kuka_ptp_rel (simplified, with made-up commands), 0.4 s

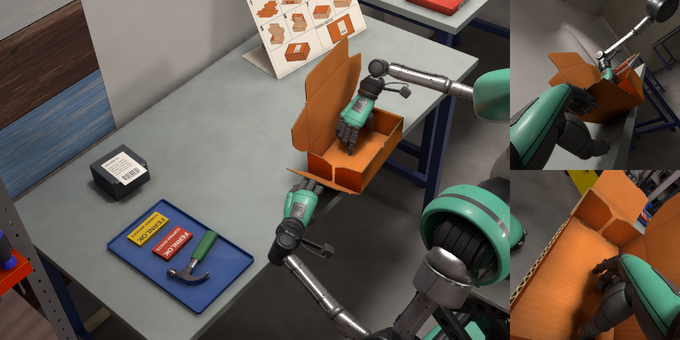R joints 69 26 -50 56 90 -83 -77, 598 -135 797, 1 2 -100, -9 100 2, 83, tips 17 -18 121, 22 93 127, 4 67 125, -12 68 121, -28 75 109. L joints 10 35 0 103 110 -60 -73, 492 167 850, 30 -64 -71, -30 64 -71, 55, tips 15 -12 124, 21 -82 125, 4 -82 125, -13 -83 122, -28 -85 110. Torso joints 200. Base. Camera -291 1026 2140, 54 -46 -70, -70 -72 -6

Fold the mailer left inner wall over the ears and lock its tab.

R: PTP_REL {A1 -0.01, A2 0.04, A3 -0.01, A4 0.14, A5 -0.02, A6 0.01, A7 0.10}
R: GRIP(88.3)
R: SET_middle({middle_x -0.8, middle_y 2.5, middle_z -0.2})
L: PTP_REL {A1 12.02, A2 -2.50, A3 -7.33, A4 -6.29, A5 0.48, A6 -5.66, A7 1.42}
L: GRIP(55.8)
L: SET_middle({middle_x -1.0, middle_y -0.8, middle_z 0.0})
